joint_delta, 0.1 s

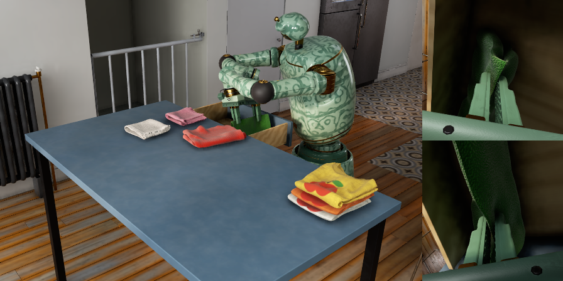R joints 104 13 -90 121 -122 89 -128, 377 59 767, -11 29 -95, 47 -83 -30, 8. L joints 111 24 -92 104 -133 133 62, 493 119 785, -15 26 -95, 48 -83 -30, 8. Torso joints 120. Base. Camera 964 2068 1553, -16 -90 -40, -98 17 0

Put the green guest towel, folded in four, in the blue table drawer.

R456568518510514469447492 L509427463410503517471497 B500500500
